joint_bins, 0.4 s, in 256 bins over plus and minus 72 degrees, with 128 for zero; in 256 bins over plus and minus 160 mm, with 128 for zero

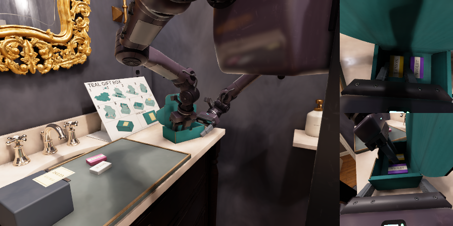R joints 62 27 -110 39 -20 64 -145, 560 -126 15, -7 87 -49, 100 8 0, 106. L joints 70 4 -104 68 -57 -36 -27, 552 -26 23, 42 3 -91, 8 -100 0, 39. Torso joints 913. Base. Camera -221 409 344, 86 -44 -24, -46 -89 -3

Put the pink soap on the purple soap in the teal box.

128 128 128 128 128 128 128 239 128 128 128 128 128 128 128 121 128 128 128 128
